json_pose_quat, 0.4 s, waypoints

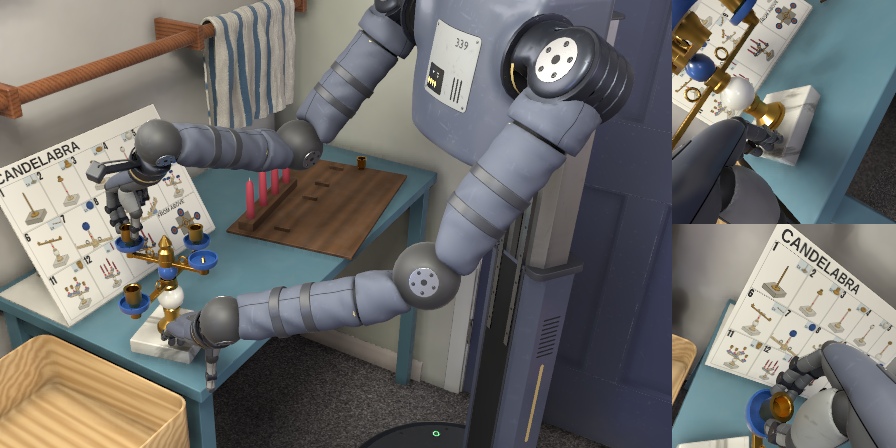R 602 -237 225, 0 0 -100, 36 -93 0, 20, tips 15 28 124, 24 63 125, 7 61 126, -11 43 56, -22 42 51. L 533 -65 36, 11 -15 -98, -10 98 -16, 96, tips 15 12 123, 21 -106 124, 4 -106 125, -13 -107 122, -28 -104 102. Base. Camera 735 935 882, -36 -79 -49, -91 40 3
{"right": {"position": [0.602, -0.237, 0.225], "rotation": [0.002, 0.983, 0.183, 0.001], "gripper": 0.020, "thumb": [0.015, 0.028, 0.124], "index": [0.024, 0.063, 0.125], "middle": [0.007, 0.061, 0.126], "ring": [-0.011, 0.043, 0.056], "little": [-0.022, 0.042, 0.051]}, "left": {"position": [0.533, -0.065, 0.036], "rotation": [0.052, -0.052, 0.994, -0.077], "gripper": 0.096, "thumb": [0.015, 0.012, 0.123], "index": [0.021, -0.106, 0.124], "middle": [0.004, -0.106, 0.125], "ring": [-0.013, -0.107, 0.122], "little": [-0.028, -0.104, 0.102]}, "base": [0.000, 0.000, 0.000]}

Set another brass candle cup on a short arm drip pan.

{"right": {"position": [0.603, -0.237, 0.224], "rotation": [0.000, 0.988, 0.157, -0.003], "gripper": 0.005, "thumb": [0.016, 0.040, 0.121], "index": [0.022, 0.056, 0.123], "middle": [0.006, 0.055, 0.123]}, "left": {"rotation": [0.052, -0.058, 0.994, -0.076], "index": [0.021, -0.105, 0.124], "middle": [0.004, -0.107, 0.125]}}
